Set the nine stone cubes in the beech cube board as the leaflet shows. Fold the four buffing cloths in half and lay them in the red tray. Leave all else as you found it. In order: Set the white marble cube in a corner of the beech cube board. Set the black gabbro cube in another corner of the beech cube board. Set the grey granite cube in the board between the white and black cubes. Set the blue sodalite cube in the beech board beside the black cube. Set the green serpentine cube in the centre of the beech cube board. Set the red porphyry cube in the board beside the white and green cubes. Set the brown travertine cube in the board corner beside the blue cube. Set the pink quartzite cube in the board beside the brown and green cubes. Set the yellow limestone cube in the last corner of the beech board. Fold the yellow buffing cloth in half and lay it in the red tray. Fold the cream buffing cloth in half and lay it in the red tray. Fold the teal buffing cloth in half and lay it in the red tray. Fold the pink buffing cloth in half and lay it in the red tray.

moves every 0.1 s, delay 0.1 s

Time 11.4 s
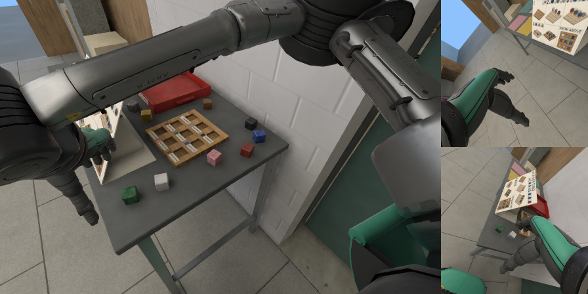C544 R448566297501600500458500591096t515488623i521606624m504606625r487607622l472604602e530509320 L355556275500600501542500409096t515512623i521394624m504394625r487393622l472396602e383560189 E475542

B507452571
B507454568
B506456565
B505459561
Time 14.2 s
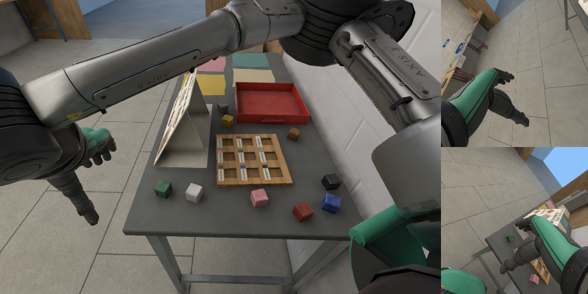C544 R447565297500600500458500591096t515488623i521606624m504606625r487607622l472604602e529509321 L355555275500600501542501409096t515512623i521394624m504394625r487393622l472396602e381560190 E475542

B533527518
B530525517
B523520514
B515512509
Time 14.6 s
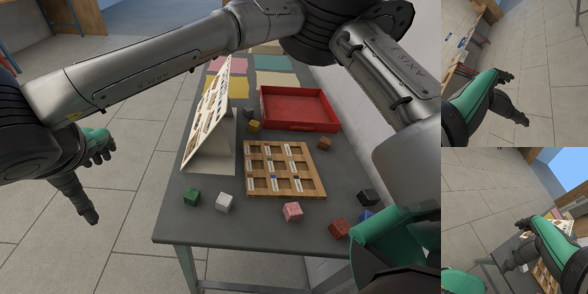C544 R448566297501600500458501591096t515488623i521606624m504606625r487607622l472604602e529509320 L355557275501600500542500409096t515512623i521394624m504394625r487393622l472396602e382560189 E475542

hold
hold
hold
hold
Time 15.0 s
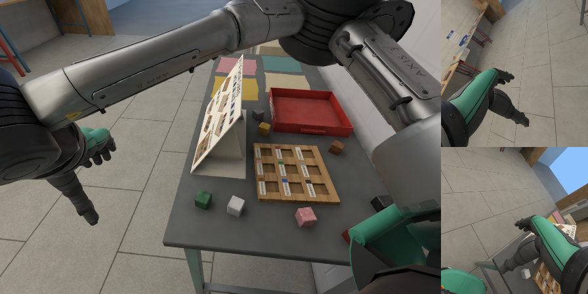C544 R448566297501600500458500591096t515488623i521606624m504606625r487607622l472604602e531509320 L355557275501600500542500409096t515512623i521394624m504394625r487393622l472396602e383560189 E475542

hold
hold
hold
hold
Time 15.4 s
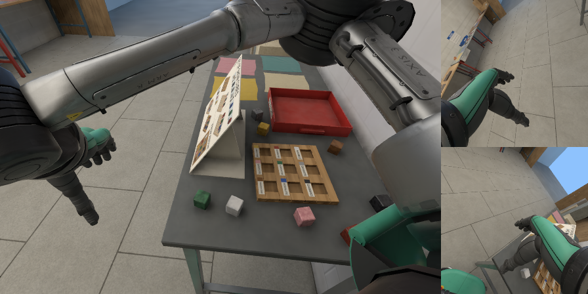C544 R448566297501600500458500591096t515488623i521606624m504606625r487607622l472604602e531509320 L355557275501600501542500409096t515512623i521394624m504394625r487393622l472396602e383560189 E475542

hold
hold
hold
Rr500498500
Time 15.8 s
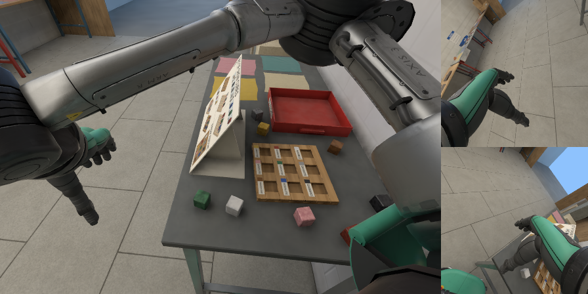C544 R448566297500600500458500591096t515488623i521606624m504606625r487607622l472604602e530509320 L355556275500600501542500409096t515512623i521394624m504394625r487393622l472396602e383560189 E475542

Ri501500500m501500500r500475500l501490505
Ri502500500m502500500r501445484l504460505
Ri502500500r502441458l507438483
Rr502463446l506449456
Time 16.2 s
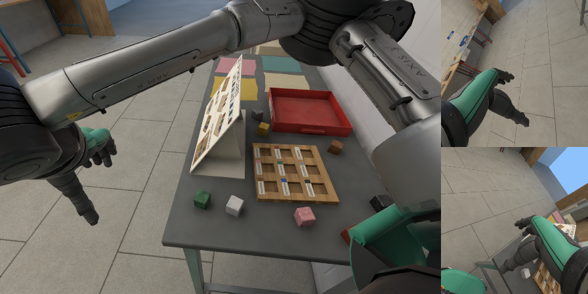C544 R448566297501600500458500591096t515488623i522605624m505606625r488577620l473589609e531509320 L355556275500600501542500409096t515512623i521394624m504394625r487393622l472396602e383560189 E475542

Rr501488463l503477457
Rr501499485l500498474
Rr500501497l500500494
R503500501500501500500t500503501i500494501m500497500r500500498l500500496
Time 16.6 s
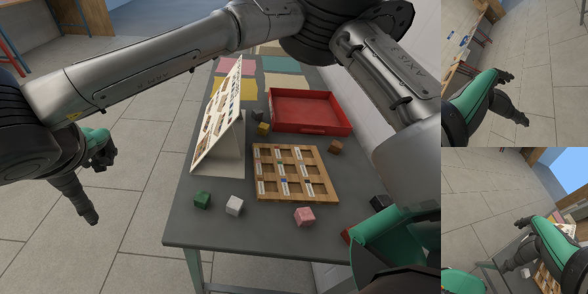C544 R448566297501600500458500591096t515488623i523606624m506606625r490540568l479538566e531509320 L355556275500600501542500409096t515512623i521394624m504394625r487393622l472396602e383560189 E475542

R513502502500504500500t500509501i500488501m500491500r500500499
R524506505500507500500t500511501i501486501m500488500
R534509508500510500500t500511500i501490500m500488500
R541512510500512500500i500496500m500495500
